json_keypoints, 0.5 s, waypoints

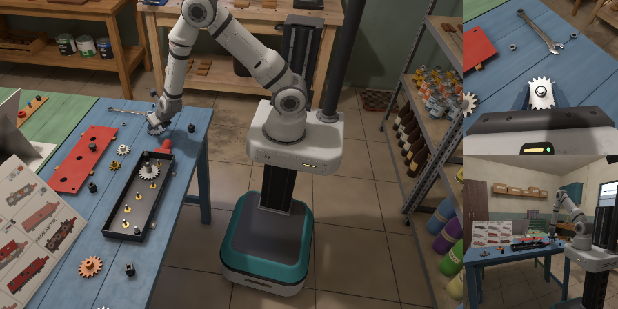R 66 -539 31, -29 -55 -78, -89 45 1, 44. Base. Camera 1042 67 898, -70 -19 -68, -27 96 1
{"arm": {"points": [100.7, -472.6, 125.2, 94.3, -553.3, 31.1, 37.4, -524.3, 31.8]}, "base": [0.0, 0.0, 0.000]}

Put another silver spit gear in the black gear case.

{"arm": {"points": [100.6, -472.4, 125.7, 78.6, -545.3, 31.8, 52.8, -532.2, 32.2]}, "base": [0.2, 0.0, 0.000]}
